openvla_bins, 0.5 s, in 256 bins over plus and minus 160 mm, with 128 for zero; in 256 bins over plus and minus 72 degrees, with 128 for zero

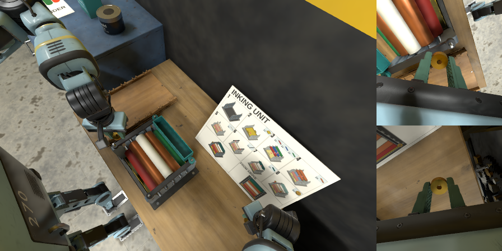R 214 336 616, -3 45 89, 42 82 -40, 29. L -245 33 602, -4 45 89, -100 -1 -4, 28. Base. Camera 744, 4 -45 -89

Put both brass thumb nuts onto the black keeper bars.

79 80 59 130 109 91 1 128 128 128 128 128 128 0 128 128 128
